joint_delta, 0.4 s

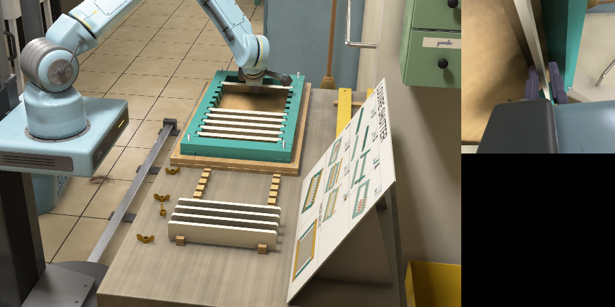R joints -48 53 -44 106 67 82 109, 540 280 46, 0 64 -77, 0 77 64, 16. Torso joints 512. Base. Camera 752 -1459 773, -14 87 -47, 99 16 0

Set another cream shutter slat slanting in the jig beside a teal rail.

R525467489514447513493504 B500500500
